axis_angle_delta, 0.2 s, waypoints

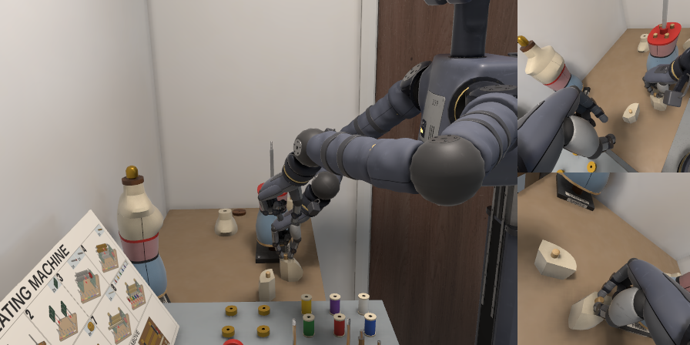R 459 -86 71, 0 0 -100, 98 -20 0, 0, tips 15 36 124, 16 58 126, 6 44 71, -10 40 63, -21 40 56. L 460 121 262, -15 -21 -97, -82 57 0, 10, tips 14 -29 124, 15 -66 126, 6 -44 74, -10 -40 66, -21 -39 60. Base. Camera 488 1152 680, 3 -96 -29, -100 -2 -3

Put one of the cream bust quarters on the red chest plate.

right position: 0.0 0.0 0.0; thumb: 0.1 0.8 -0.2; index: 0.1 -0.8 -0.3; middle: 0.0 0.0 -0.2; ring: 0.0 0.0 -0.2; little: 0.1 0.1 -0.1
left position: 0.0 0.0 0.0; gripper: 1.0; thumb: 0.0 0.0 0.0; index: 0.0 0.0 0.0; middle: 0.0 0.0 0.0; ring: 0.0 0.0 0.0; little: -0.1 0.0 -0.1
base: 0.0 0.0 0.0
